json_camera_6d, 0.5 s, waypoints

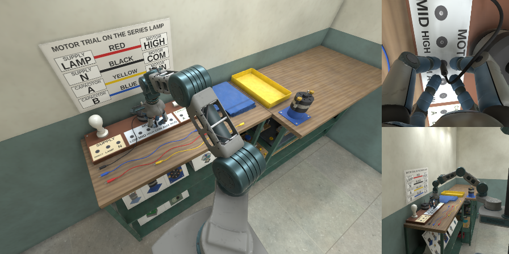R -184 -28 952, -7 58 81, 23 -78 58, 28, tips 0 -24 157, 23 0 157, 0 23 158, -23 0 157. Base. Camera 749, 0 -67 -74
{"arm": {"position": [-0.184, -0.028, 0.952], "rotation": [-0.970, -0.231, 0.079, 0.233, -0.782, 0.578], "gripper": 0.028, "thumb": [0.000, -0.024, 0.157], "index": [0.023, 0.000, 0.157], "middle": [0.000, 0.023, 0.158], "ring": [-0.023, 0.000, 0.157]}, "base": [0.000, 0.000, 0.000]}

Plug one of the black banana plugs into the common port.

{"arm": {"position": [-0.185, -0.029, 0.952], "rotation": [-0.970, -0.231, 0.080, 0.234, -0.782, 0.577], "gripper": 0.012, "thumb": [0.000, -0.015, 0.157], "index": [0.017, 0.000, 0.157], "middle": [0.000, 0.014, 0.158], "ring": [-0.015, 0.000, 0.158]}, "base": [0.000, 0.000, 0.001]}
